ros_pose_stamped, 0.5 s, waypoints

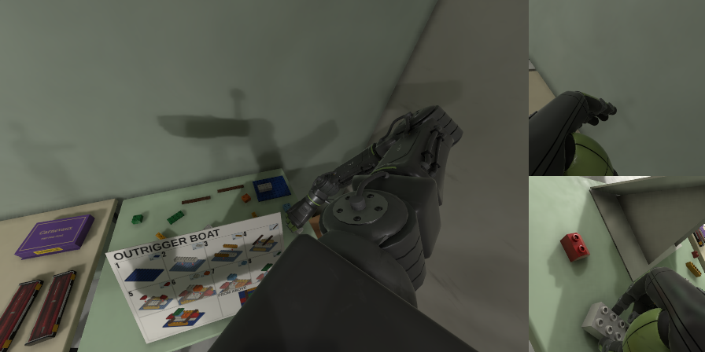R 215 -422 23, 21 -3 -98, 12 99 0, 16, tips 15 24 125, 15 67 126, 7 43 74, -10 40 65, -21 39 59. L 575 163 556, 41 -84 -37, -89 -45 4, 96, tips 15 12 123, 21 -106 124, 4 -106 125, -13 -107 122, -28 -104 102. Base. Head -50 46. Camera 74 -63 689, 45 -53 -72, -76 -64 0
right_pose: {position: {x: 0.2146, y: -0.4221, z: 0.0230}, orientation: {x: 0.058, y: 0.993, z: -0.008, w: 0.107}}
right_gripper: {position: 0.0164}
right_thumb: {thumb_x: 0.0149, thumb_y: 0.0236, thumb_z: 0.1246}
right_index: {index_x: 0.0151, index_y: 0.0668, index_z: 0.1256}
right_middle: {middle_x: 0.0065, middle_y: 0.0433, middle_z: 0.0736}
right_ring: {ring_x: -0.0100, ring_y: 0.0404, ring_z: 0.0654}
right_little: {little_x: -0.0213, little_y: 0.0390, little_z: 0.0594}
left_pose: {position: {x: 0.5752, y: 0.1626, z: 0.5562}, orientation: {x: 0.709, y: -0.426, z: 0.470, w: 0.307}}
left_gripper: {position: 0.0960}
left_thumb: {thumb_x: 0.0150, thumb_y: 0.0120, thumb_z: 0.1231}
left_index: {index_x: 0.0211, index_y: -0.1057, index_z: 0.1242}
left_middle: {middle_x: 0.0040, middle_y: -0.1062, middle_z: 0.1253}
left_ring: {ring_x: -0.0126, ring_y: -0.1069, ring_z: 0.1215}
left_little: {little_x: -0.0282, little_y: -0.1044, little_z: 0.1022}
base: {forward: 0.0000, left: 0.0000, turn_left: 0.000}
head: {pan: -0.870, tilt: 0.801}

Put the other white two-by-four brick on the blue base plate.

right_pose: {position: {x: 0.2149, y: -0.4223, z: 0.0375}, orientation: {x: 0.058, y: 0.993, z: -0.008, w: 0.107}}
right_gripper: {position: 0.0004}
right_thumb: {thumb_x: 0.0161, thumb_y: 0.0416, thumb_z: 0.1203}
right_index: {index_x: 0.0175, index_y: 0.0491, index_z: 0.1204}
right_middle: {middle_x: 0.0066, middle_y: 0.0434, middle_z: 0.0682}
right_ring: {ring_x: -0.0099, ring_y: 0.0403, ring_z: 0.0597}
right_little: {little_x: -0.0204, little_y: 0.0391, little_z: 0.0542}
left_pose: {position: {x: 0.5751, y: 0.1626, z: 0.5563}, orientation: {x: 0.709, y: -0.426, z: 0.471, w: 0.308}}
